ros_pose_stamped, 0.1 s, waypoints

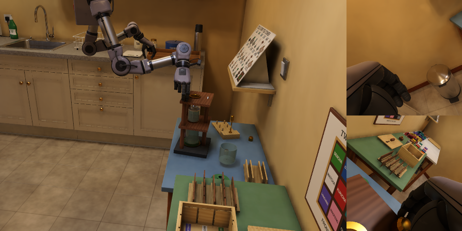R 431 -498 305, 0 0 -100, -19 -98 0, 25, tips 16 26 124, 22 68 125, 5 66 124, -12 43 55, -28 40 51. L 347 284 320, 2 5 -100, -100 2 -2, 31, tips 15 -24 125, 23 -70 125, 5 -69 125, -11 -40 66, -27 -37 59. Base. Camera 99 -1790 792, 19 89 -40, 98 -19 5
right_pose: {position: {x: 0.4313, y: -0.4983, z: 0.3054}, orientation: {x: 0.995, y: -0.097, z: 0.001, w: 0.002}}
right_gripper: {position: 0.0252}
right_thumb: {thumb_x: 0.0155, thumb_y: 0.0264, thumb_z: 0.1240}
right_index: {index_x: 0.0223, index_y: 0.0676, index_z: 0.1255}
right_middle: {middle_x: 0.0050, middle_y: 0.0656, middle_z: 0.1243}
right_ring: {ring_x: -0.0118, ring_y: 0.0430, ring_z: 0.0553}
right_little: {little_x: -0.0277, little_y: 0.0398, little_z: 0.0506}
left_pose: {position: {x: 0.3469, y: 0.2844, z: 0.3204}, orientation: {x: -0.700, y: 0.714, z: 0.010, w: 0.027}}
left_gripper: {position: 0.0306}
left_thumb: {thumb_x: 0.0150, thumb_y: -0.0239, thumb_z: 0.1247}
left_index: {index_x: 0.0225, index_y: -0.0697, index_z: 0.1254}
left_middle: {middle_x: 0.0050, middle_y: -0.0693, middle_z: 0.1248}
left_ring: {ring_x: -0.0113, ring_y: -0.0400, ring_z: 0.0658}
left_little: {little_x: -0.0270, little_y: -0.0374, little_z: 0.0591}
base: {forward: 0.0000, left: 0.0000, turn_left: 0.000}

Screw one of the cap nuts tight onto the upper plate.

right_pose: {position: {x: 0.4312, y: -0.4996, z: 0.3043}, orientation: {x: 0.998, y: 0.059, z: 0.002, w: 0.002}}
right_gripper: {position: 0.0238}
right_thumb: {thumb_x: 0.0155, thumb_y: 0.0264, thumb_z: 0.1237}
right_index: {index_x: 0.0223, index_y: 0.0667, index_z: 0.1255}
right_middle: {middle_x: 0.0050, middle_y: 0.0650, middle_z: 0.1243}
right_ring: {ring_x: -0.0115, ring_y: 0.0418, ring_z: 0.0565}
right_little: {little_x: -0.0275, little_y: 0.0399, little_z: 0.0506}
left_pose: {position: {x: 0.3461, y: 0.2843, z: 0.3198}, orientation: {x: -0.699, y: 0.714, z: 0.006, w: 0.027}}
left_gripper: {position: 0.0315}
left_thumb: {thumb_x: 0.0150, thumb_y: -0.0238, thumb_z: 0.1247}
left_index: {index_x: 0.0226, index_y: -0.0688, index_z: 0.1254}
left_ring: {ring_x: -0.0116, ring_y: -0.0406, ring_z: 0.0654}
left_little: {little_x: -0.0274, little_y: -0.0372, little_z: 0.0584}
base: {forward: 0.0000, left: 0.0004, turn_left: 0.000}
